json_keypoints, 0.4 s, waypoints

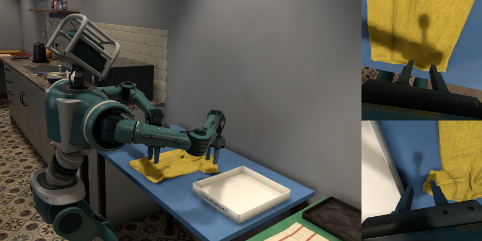R 552 -233 884, -1 1 -100, -1 100 1, 41. L 331 -78 879, 0 1 -100, 0 -100 -1, 40. Base. Camera -413 -1198 1507, 59 74 -31, 79 -61 5
{"right": {"points": [553.3, -234.2, 1004.4, 552.6, -264.0, 884.2, 552.2, -202.8, 884.7]}, "left": {"points": [331.1, -79.6, 999.4, 330.6, -107.6, 879.0, 330.5, -48.1, 879.8]}, "base": [0.0, 0.0, 0.000]}

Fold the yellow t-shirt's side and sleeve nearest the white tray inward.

{"right": {"points": [593.9, -223.9, 991.1, 594.3, -253.5, 870.8, 593.9, -192.4, 871.3]}, "left": {"points": [310.9, -163.4, 986.3, 310.2, -191.8, 865.9, 310.2, -132.2, 866.6]}}
